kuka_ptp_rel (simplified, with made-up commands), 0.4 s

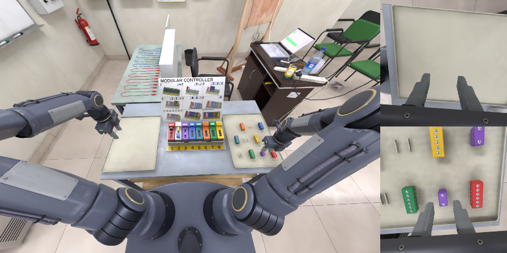R joints 23 22 -20 112 -13 35 -30, 333 -445 74, 0 0 -100, 0 -100 0, 30. L joints 47 19 37 103 -35 62 -84, 412 357 181, 0 0 -100, 100 0 0, 42. Torso joints 526. Base. Head -2 54. Camera 45 -3 729, 58 -2 -81, -4 -100 0

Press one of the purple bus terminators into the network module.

R: PTP_REL {A1 0.23, A2 0.54, A3 0.06, A4 -0.03, A5 0.11, A6 -0.54, A7 -0.10}
